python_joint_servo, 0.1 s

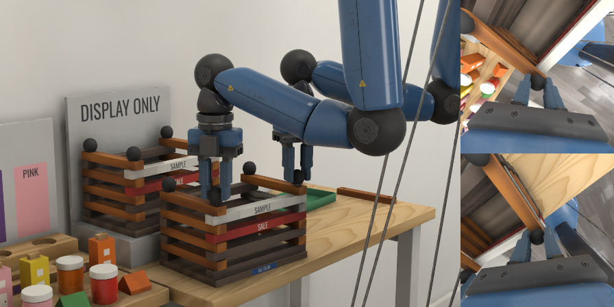R joints -49 0 110 0 -110 -104, 309 44 982, 0 0 -100, -46 -89 0, 29. L joints 12 -14 124 0 -110 104, 330 268 983, -1 1 -100, -90 -44 0, 28. Torso joints 830. Base. Camera -595 1233 1323, 66 -72 -19, -74 -68 -1
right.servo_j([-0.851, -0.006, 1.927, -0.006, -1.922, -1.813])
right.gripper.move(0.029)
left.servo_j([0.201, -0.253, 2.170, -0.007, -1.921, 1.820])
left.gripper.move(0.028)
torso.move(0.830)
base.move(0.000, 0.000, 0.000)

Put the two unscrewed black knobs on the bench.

right.servo_j([-0.843, -0.006, 1.928, 0.006, -1.922, -2.319])
right.gripper.move(0.000)
left.servo_j([0.205, -0.252, 2.170, 0.002, -1.919, 2.321])
left.gripper.move(0.000)
